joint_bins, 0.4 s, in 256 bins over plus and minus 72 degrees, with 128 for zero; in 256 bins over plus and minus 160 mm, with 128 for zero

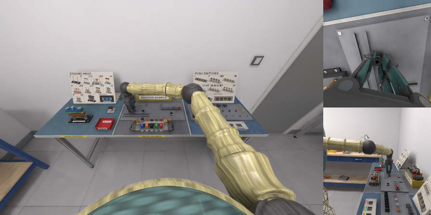R joints 87 9 81 69 -90 -80 6, 855 128 31, 1 -1 -100, 82 -57 1, 19. Torso joints 689. Head -10 42. Camera 133 -14 686, 73 -13 -67, -17 -99 0

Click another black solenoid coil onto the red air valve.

133 137 132 142 130 122 133 24 130 128 128
